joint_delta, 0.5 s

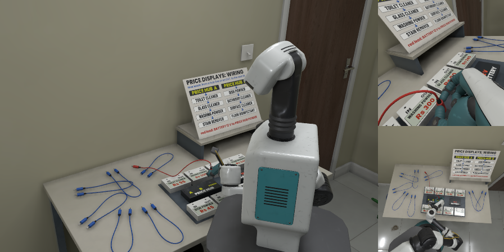R joints -36 24 130 -43 -83 147, 269 -438 84, 71 -31 -63, -35 -93 6, 2, tips 17 35 106, 18 57 108, 7 45 62, -10 43 56, -22 42 50. Torso joints 351. Base. Camera -4 838 899, 25 -87 -42, -96 -29 2

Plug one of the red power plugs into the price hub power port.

R504485465494537533498t501507497i501495497m500500500r500500500l501499501 B500500500
